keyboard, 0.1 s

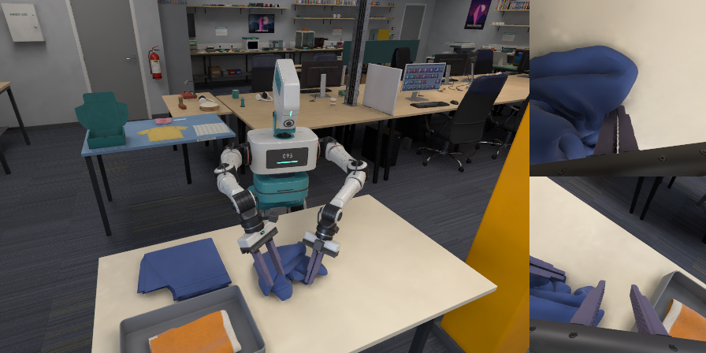R 38 723 722, 37 88 -28, -61 0 -79, 48. L 172 856 840, -28 90 -35, 84 5 -54, 4. Base. Camera 1635, 0 46 89, 100 -1 0

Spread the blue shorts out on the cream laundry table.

L> z4
